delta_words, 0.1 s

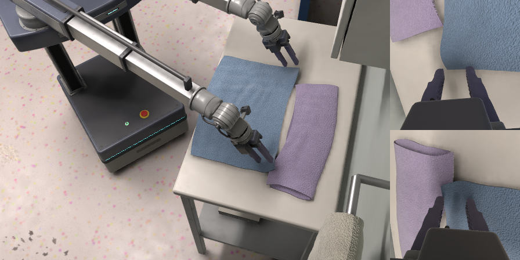R 102 1264 613, 46 88 -14, -83 48 27, 32. L 221 1264 985, 46 88 -15, -84 48 26, 32. Camera 2105, -8 86 50, 100 9 0

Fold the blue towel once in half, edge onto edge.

R right 8 up 5 near 2 tipnear 1 tipright 2 open 4 L right 8 up 5 near 2 tipnear 1 tipright 2 open 8
